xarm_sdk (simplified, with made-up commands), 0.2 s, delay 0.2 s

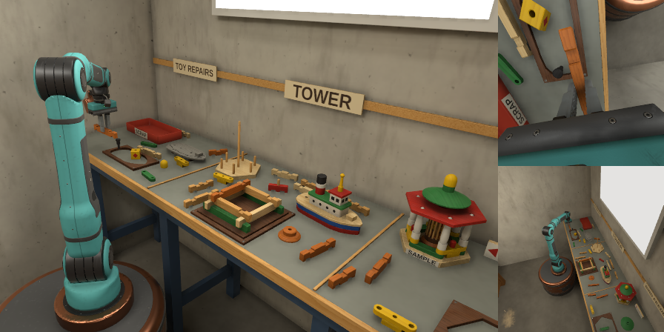R 167 552 121, 0 0 -100, -89 -46 0, 15. Base. Camera 155 -1129 636, 36 85 -40, 93 -38 4
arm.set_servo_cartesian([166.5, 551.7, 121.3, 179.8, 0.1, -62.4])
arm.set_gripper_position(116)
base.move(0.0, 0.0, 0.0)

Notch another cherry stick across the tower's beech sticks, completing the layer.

arm.set_servo_cartesian([222.4, 452.3, 132.1, 179.8, -0.1, -63.0])
arm.set_gripper_position(0)
